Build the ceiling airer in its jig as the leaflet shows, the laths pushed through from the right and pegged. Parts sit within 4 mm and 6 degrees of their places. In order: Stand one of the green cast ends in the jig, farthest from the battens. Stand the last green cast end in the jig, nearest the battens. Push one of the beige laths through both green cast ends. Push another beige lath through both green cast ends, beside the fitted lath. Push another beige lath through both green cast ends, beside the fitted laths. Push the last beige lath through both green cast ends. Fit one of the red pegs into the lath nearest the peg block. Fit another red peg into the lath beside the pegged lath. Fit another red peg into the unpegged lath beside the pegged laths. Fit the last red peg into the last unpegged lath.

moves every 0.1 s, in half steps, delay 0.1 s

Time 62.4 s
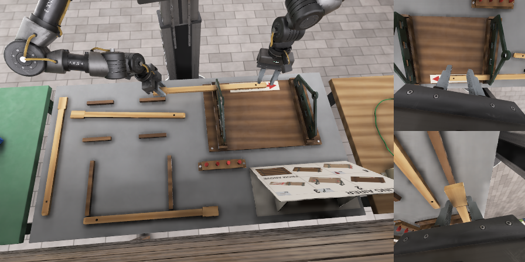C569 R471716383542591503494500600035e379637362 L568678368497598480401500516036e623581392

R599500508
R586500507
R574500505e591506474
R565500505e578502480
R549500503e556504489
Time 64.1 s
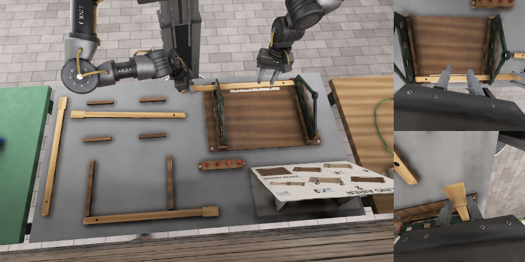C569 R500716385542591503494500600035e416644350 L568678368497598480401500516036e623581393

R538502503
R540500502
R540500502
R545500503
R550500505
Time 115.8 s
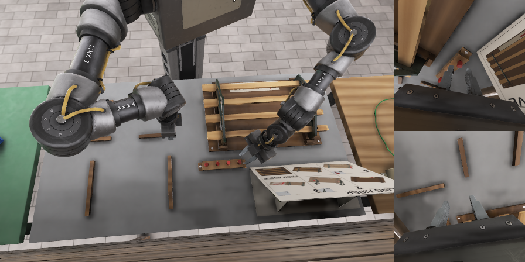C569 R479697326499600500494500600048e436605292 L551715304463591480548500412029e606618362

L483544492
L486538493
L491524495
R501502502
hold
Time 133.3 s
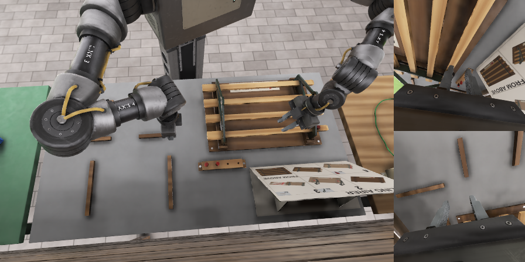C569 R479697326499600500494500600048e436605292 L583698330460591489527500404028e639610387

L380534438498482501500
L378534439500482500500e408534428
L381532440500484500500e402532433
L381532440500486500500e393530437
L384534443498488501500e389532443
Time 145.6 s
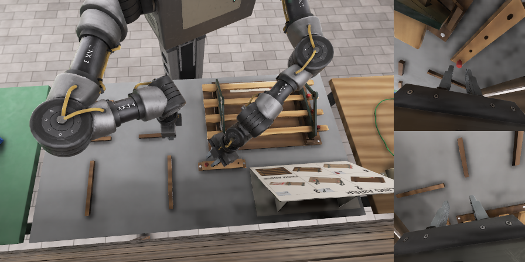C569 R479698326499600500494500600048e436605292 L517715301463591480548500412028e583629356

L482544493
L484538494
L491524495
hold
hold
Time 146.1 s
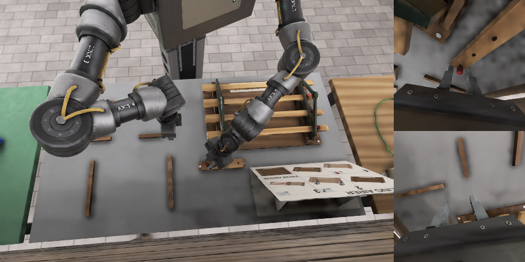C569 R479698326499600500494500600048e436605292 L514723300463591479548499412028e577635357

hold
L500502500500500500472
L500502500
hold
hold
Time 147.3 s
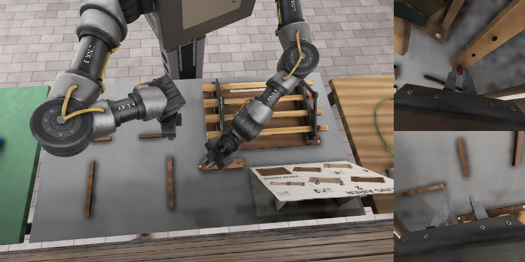C569 R479698326499600500494500600048e436605292 L514722300463591479548499412014e577634357

L514436512e540450496
L538436532500502500500
L566444552500506500500
L588454569503508501500
L598464577503508501500
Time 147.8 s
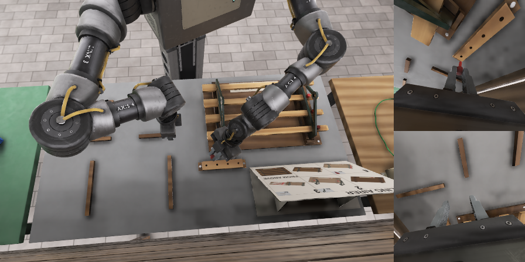C569 R479698326500600500494500600048e436605292 L521706305463591479547498412014e592623357

L601474583503510501500e621474553
L603480584500512500500e615476560
L603486584502512499500e610478568
L604490586502512499500e605484577
L604492586503514501500e599480584
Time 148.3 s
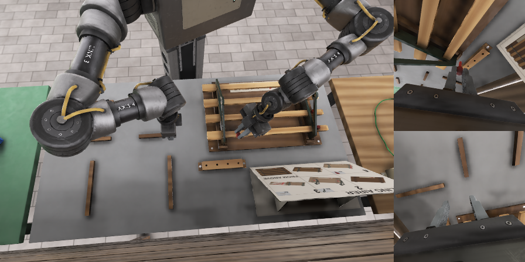C569 R479698326500600500494500600048e436605292 L546699325462591482540499408014e621617371

L604492586501514502500
L606490585502514499500
L603490584502514499500
L603490584502516499500
L603490584500516500500e564478608
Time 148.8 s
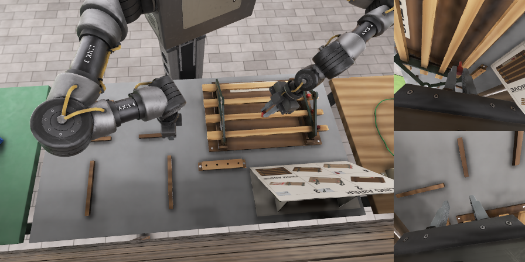C569 R479698326499600500494500600048e436605292 L572696347460591487529499404014e644613394

L603490584500514500500e554474612
L604490586500512500500e548476617
L603490584502512499500e539482612
L603490584502512499500e528484612
L603490582502512499500e522482606
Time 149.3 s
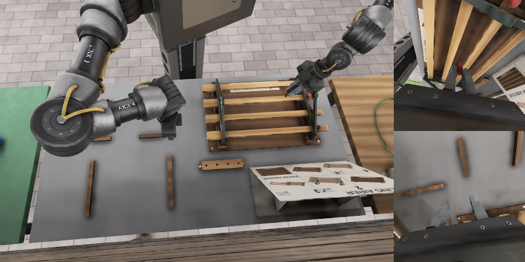C569 R479698326499600500494500600048e436605292 L598693368458591492517499401014e658607423

L603496582502510499500e516486602
L602510580500510500500e508498595
L594528577500508500500e502506580
L566548559502506499500
L537560534
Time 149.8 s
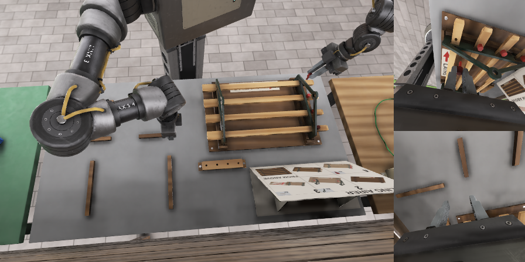C569 R479697326499600500494500600048e436605292 L624693389457590496508499400014e661606448

L507558512
L493548503
L491528499
hold
hold
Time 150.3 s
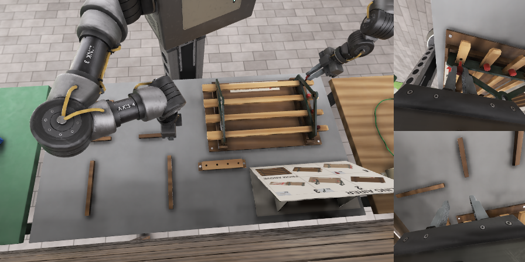C569 R479698326499600500494500600048e436605292 L627705393458591497507500400014e661610448

L500502500
hold
hold
hold
hold
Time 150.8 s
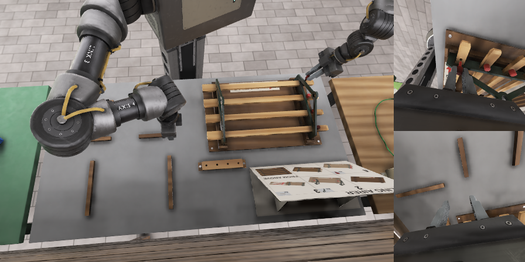C569 R479698326499600500494500600048e436605292 L627705393458591497507500400014e661610448

hold
L497504499
L497508499
L497512499
L498514501
L498514501
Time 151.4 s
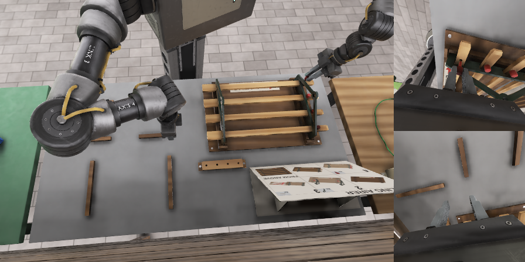C569 R479698326499600500494500600048e436605292 L627707393458591497507500400014e661611448

L500514500
L500514500
L500514500
L500514500
L500514500
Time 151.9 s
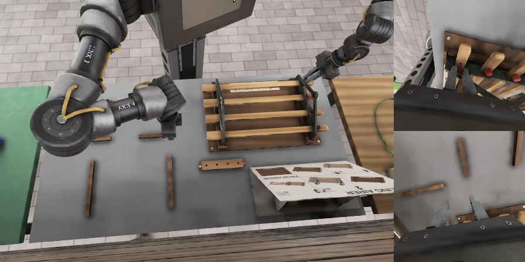C569 R479698326499600500494500600048e436605292 L627710393458591497507500400014e661612447

L500514500
L500514500
L500514500498500501514
L498510501
hold
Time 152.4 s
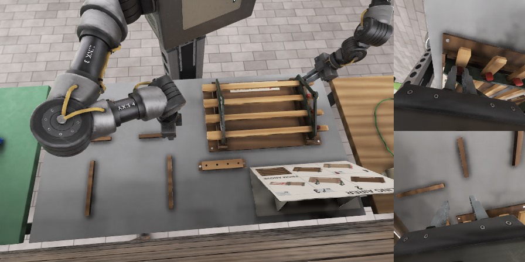C569 R479698326499600500494500600048e436605292 L627713393458591497507500400014e660614446

L501502502
hold
L500502500
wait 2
L500498500
L507482501
L513460501
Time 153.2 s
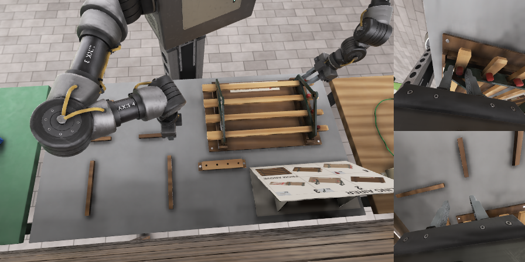C569 R479698326499600500494500600048e436605292 L627713393458591496507499400028e660614446

L513436501e503464518
L510422502
L505428502
L501450502
L500472500
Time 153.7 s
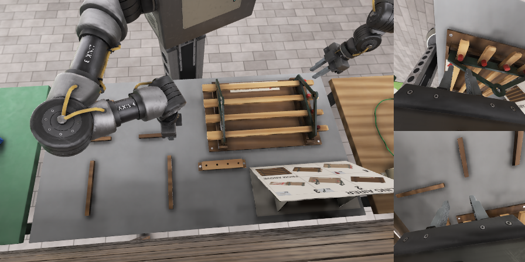C569 R479698326499600500494500600048e436605292 L629698394458591496507499400028e661607452

hold
hold
hold
hold
hold
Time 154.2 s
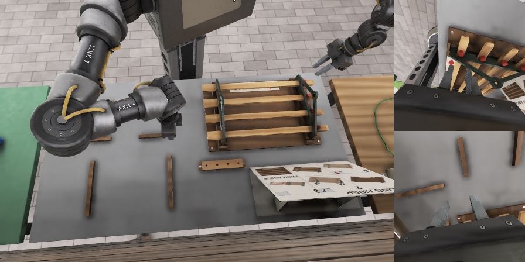C569 R479698326499600500494500600048e436605292 L630694393458591496507499400028e660606452

hold
hold
hold
hold
hold
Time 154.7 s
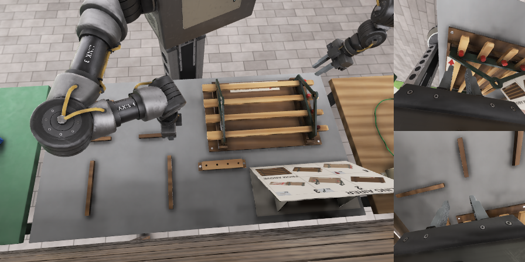C569 R479698326499600500494500600048e436605292 L629694394458591496507499400028e660606452

done
